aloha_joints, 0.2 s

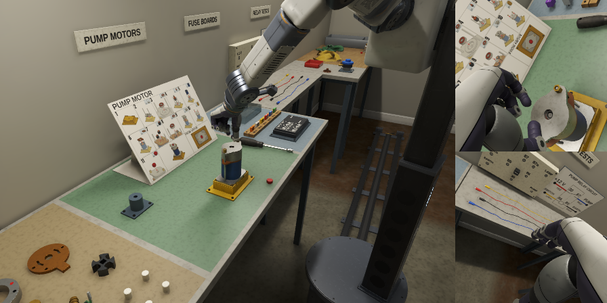R joints -46 65 92 129 93 -99 14, 305 -470 496, 0 0 -100, 100 0 0, 96, tips 15 -12 123, 21 106 124, 4 106 125, -13 107 122, -28 104 102. L joints 27 108 -78 106 -11 15 87, 326 529 182, 0 0 -100, -93 37 0, 11, tips 18 -28 106, 18 -66 108, 6 -44 74, -10 -40 66, -21 -39 59. Torso joints 900. Camera -264 1165 608, 60 -64 -48, -73 -69 0
[0.471, 1.877, -1.362, 1.848, -0.189, 0.259, 1.520, 0.12, 0.018, -0.028, 0.106, 0.018, -0.066, 0.108, 0.006, -0.044, 0.074, -0.010, -0.040, 0.066, -0.021, -0.039, 0.059, -0.802, 1.142, 1.609, 2.244, 1.625, -1.720, 0.247, 1.00, 0.015, -0.012, 0.123, 0.021, 0.106, 0.124, 0.004, 0.106, 0.125, -0.013, 0.107, 0.122, -0.028, 0.104, 0.102, 0.900]

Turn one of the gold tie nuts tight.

[0.473, 1.895, -1.382, 1.941, -0.112, 0.061, 1.589, 0.12, 0.018, -0.029, 0.106, 0.018, -0.065, 0.107, 0.006, -0.043, 0.074, -0.010, -0.040, 0.066, -0.021, -0.039, 0.059, -0.802, 1.142, 1.609, 2.244, 1.625, -1.720, 0.247, 1.00, 0.015, -0.012, 0.123, 0.021, 0.106, 0.124, 0.004, 0.106, 0.125, -0.013, 0.107, 0.122, -0.028, 0.104, 0.102, 0.900]
